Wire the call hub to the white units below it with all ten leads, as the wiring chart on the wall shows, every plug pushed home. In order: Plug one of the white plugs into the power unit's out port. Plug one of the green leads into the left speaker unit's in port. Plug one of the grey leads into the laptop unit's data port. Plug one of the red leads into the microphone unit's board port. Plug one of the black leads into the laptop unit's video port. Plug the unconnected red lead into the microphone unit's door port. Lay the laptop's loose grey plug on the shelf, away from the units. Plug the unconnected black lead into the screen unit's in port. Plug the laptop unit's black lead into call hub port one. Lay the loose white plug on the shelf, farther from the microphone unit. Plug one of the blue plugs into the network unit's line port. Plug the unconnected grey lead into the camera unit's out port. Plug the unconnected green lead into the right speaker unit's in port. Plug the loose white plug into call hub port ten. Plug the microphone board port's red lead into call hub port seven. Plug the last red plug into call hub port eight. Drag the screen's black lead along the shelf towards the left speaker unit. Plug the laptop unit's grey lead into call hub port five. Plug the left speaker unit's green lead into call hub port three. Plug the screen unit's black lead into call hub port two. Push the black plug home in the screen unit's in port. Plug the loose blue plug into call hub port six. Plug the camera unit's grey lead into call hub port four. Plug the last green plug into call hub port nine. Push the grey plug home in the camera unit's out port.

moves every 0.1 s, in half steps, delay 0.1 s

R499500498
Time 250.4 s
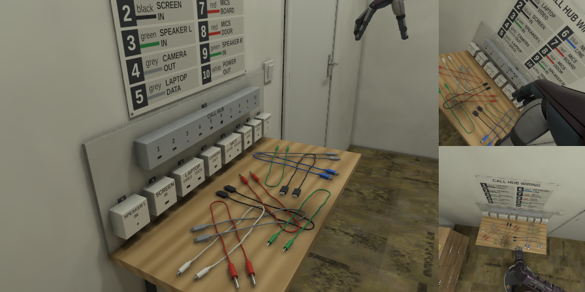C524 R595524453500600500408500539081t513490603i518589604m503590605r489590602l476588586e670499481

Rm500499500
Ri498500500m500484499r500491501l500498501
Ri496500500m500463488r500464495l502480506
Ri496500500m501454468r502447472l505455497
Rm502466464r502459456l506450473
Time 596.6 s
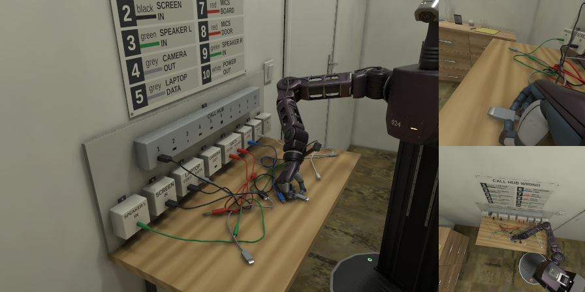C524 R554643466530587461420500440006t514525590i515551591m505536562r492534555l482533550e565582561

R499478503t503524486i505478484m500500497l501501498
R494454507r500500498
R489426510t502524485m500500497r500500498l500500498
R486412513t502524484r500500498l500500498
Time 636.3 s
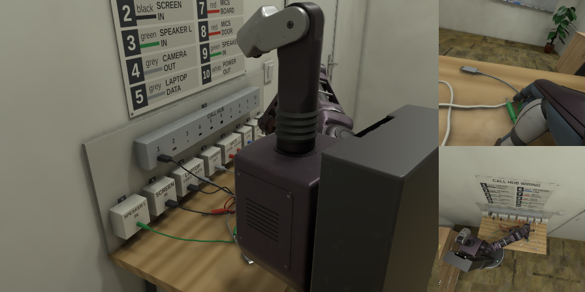C524 R568638515529589535558512419055t512494604i512584605m505537562r492534556l482533550e557551475

R499472498497498499500t500510487i501491488
R496472497495498498500t500510491i501490494
R495472498491496495500t501511496i501490497
R493472499488494494500t501507499i500498499
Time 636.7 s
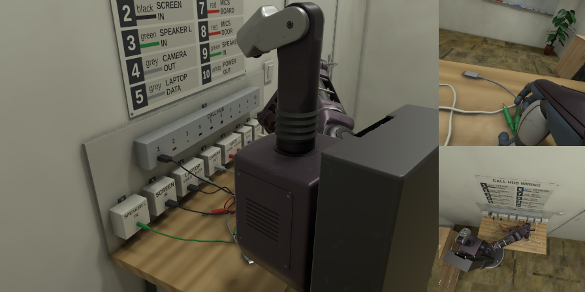C524 R568633515529590533559510420029t513510592i513567592m505537562r492534556l482533550e558548474

R493474499486492493500t501507498i501494498m500500499r500500499l500500499e479496499
R495478498488494494500t500501500i500496500m500499500r500499500l500500501e479496499
R496488497l500500501
Rt500500501
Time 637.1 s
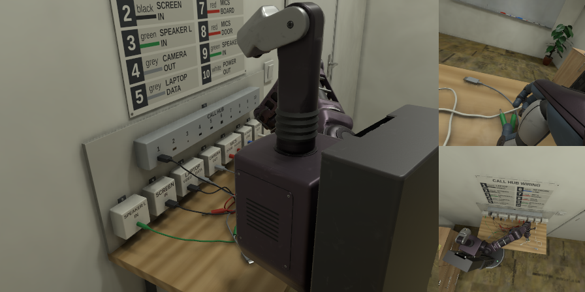C524 R567628515532591527563501422017t514519590i514559591m505537562r492534555l482533550e555547473

Rt500506498i501493498m500500499r500500499l500500499
R499498498500500500500t502515495i503486494m500500497r500500498l500500498
R499500498t500494500i499508500m500501500r500501500l501500500
R499502498499498503500t499482507i497524510r500500501l500500501
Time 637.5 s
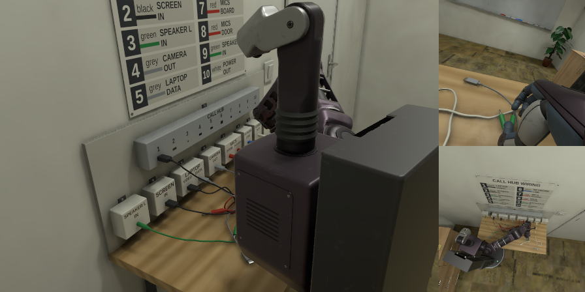C524 R567628515532591526563500422007t514525589i515552589m506536561r492533555l482533549e554547473

R497504499499494507500t499476513i497531516m500500502l500500501
R497504499498494510500t499479513i499522511
R497506499498494510500t501484508
R497506499500494509500t499491503
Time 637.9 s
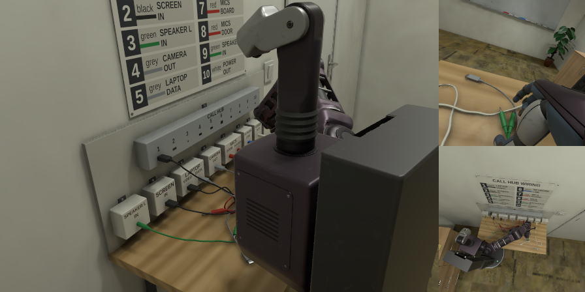C524 R566628515529592526565501424040t514506599i512580603m506537562r492533555l482533550e556546473

R496506500500494509500
R496506500500494509500
R497506499499494507500
R497506499499494507500
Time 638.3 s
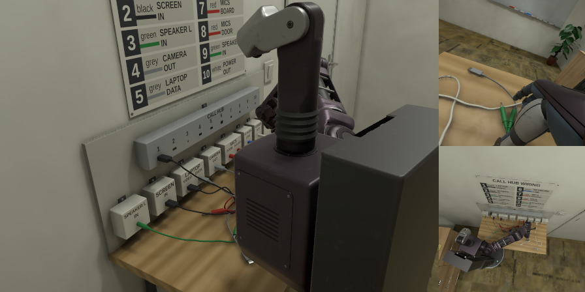C524 R565630516521594526568506427055t513493604i513585605m506536563r492533556l482533550e558546473

R497506499498494510500
R497506499498494510500
R497506499500492509500
R496506500500492509500
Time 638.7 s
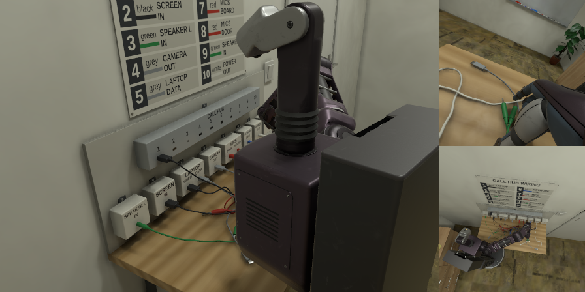C524 R565632516514596526570509430055t513493604i513585605m506536563r492533556l482533550e560547473

R496506500500494509500
R496514497
R496522497
R495524498
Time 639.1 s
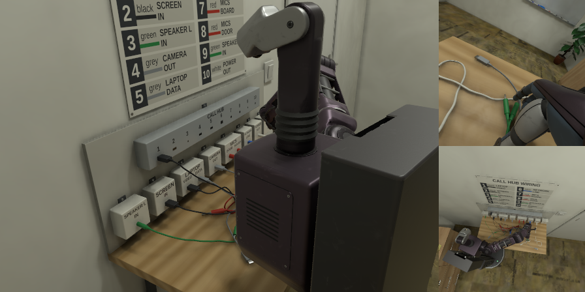C524 R564633516508596526573512432055t513493604i513585605m506536563r492533556l482533550e562547473

R491520500
R486512493
R480504485
R477498480
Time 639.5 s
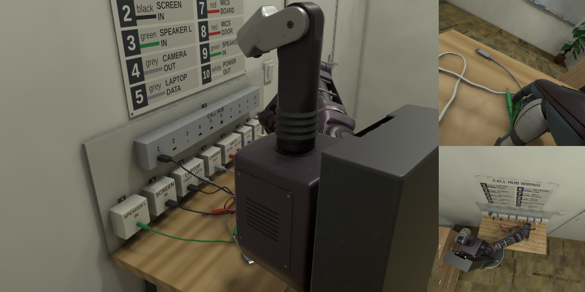C524 R562638516508596526573512432055t513493604i513585605m506536563r492533556l482533550e560550474

R478496477
R481498478
R482498480
R493498490498500501500
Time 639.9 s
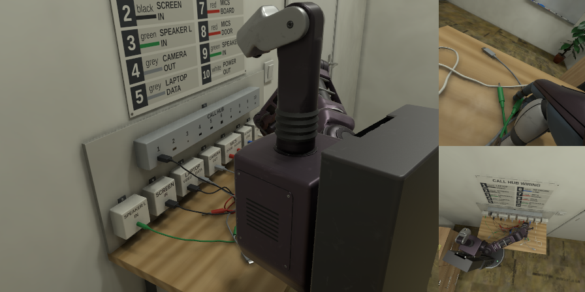C524 R558638512508596526573512433055t513493604i513585605m506536563r492533556l482533550e558548474

R506498504
R516500515
R519500517
R518498518
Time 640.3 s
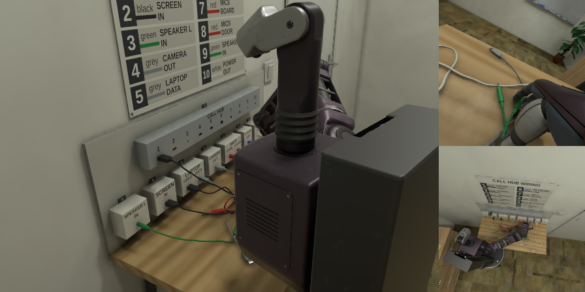C524 R558638513507596525573512432055t513493604i513585605m506536563r492533556l482533550e559548474

R518498520
R513498523
R508500525
R503500525
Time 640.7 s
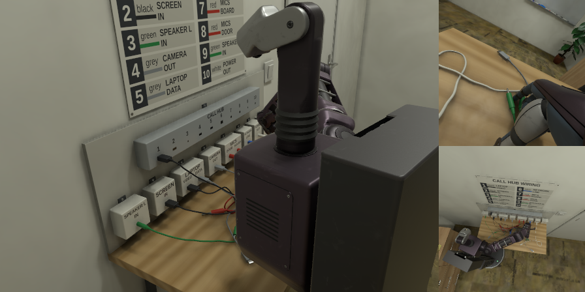C524 R562638517507597525573512432055t513493604i513585605m506536563r492533556l482533550e560551474

R501498526
R501494520
R502488513
R502482499
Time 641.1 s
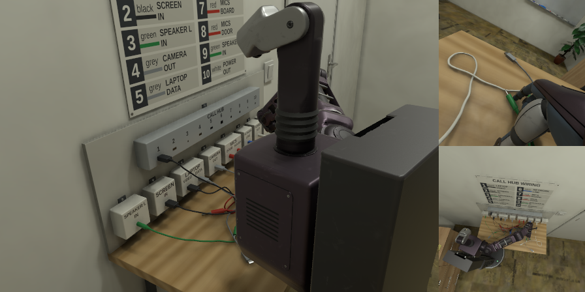C524 R562638522507597525573512432055t513493604i513585605m506536563r492533556l482533550e558554476

R502478490
R501484488
hold
hold
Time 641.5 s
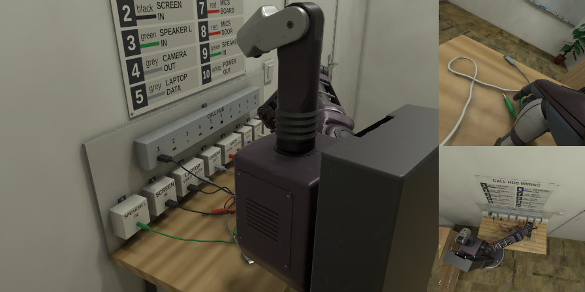C524 R563635522507596525573512433055t513493604i513585605m506536563r492533556l482533550e559552475

hold
R502500495501500497500t500506499i499493498
R505502491499502494500t500510494i500486488
R506504490499502494500t500512489i500487487
R507504492499502494500t500510487i501491490
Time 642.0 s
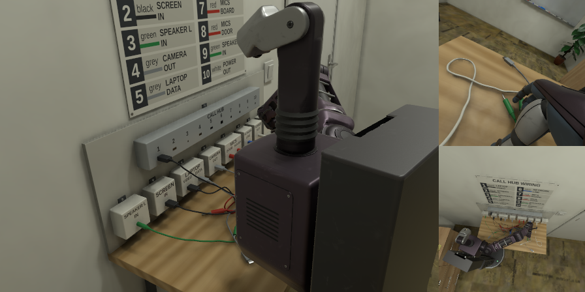C524 R563635521509596525573511432043t513500603i512575602m506536563r492533556l482533550e559552475

R509504491499502494500t500510491i501490496
R508504489499502494500t501510496i501490499
R508504489497500495500t501510499i501495500
R506504490499500494500t501504499i501496500
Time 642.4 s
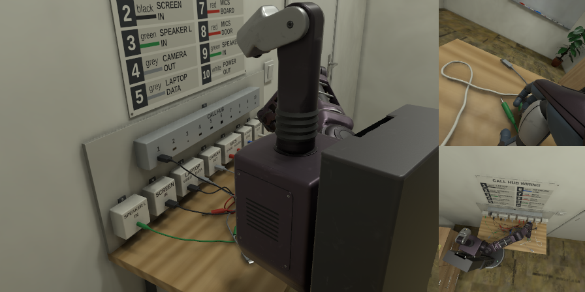C524 R565636520514596524572507431023t513514591i514562591m506536563r492533556l482533550e558552475

R506504490499502494500t500501500
R505506491499502494500t500499500i500498500
R506506493497502495500t500503500
R506506493t500502499i500497499
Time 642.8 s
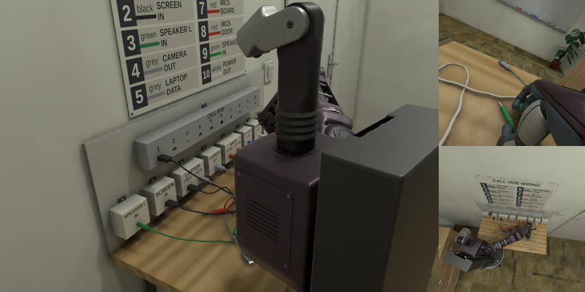C524 R567637518518596523572503430017t514518591i514558591m506536563r492533556l482533550e557553475

R506508493500500496500t500508498i501492497m500500498r500501498l500500498
R506510493500500496500t500502499i500498499m500500499r500501500l501500500
R504510494t500500501i499503502m499500500
R503510496i499505502m500500501r500500501l500500501
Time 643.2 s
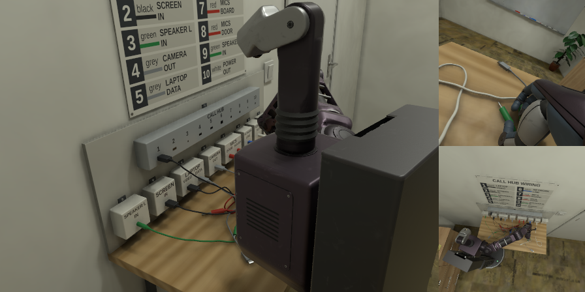C524 R568639518521595522572501430009t514523589i515553590m506536562r492534554l482533549e556555476

R501510497m500500501
R501510497
R501510497
R501510497
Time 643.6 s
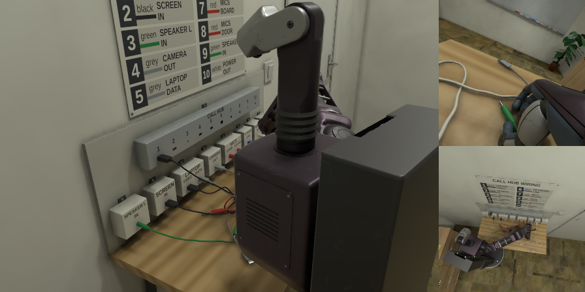C524 R568642517521595522572500430013t514522591i514558592m505536562r492534555l482533550e556556476

hold
hold
hold
hold
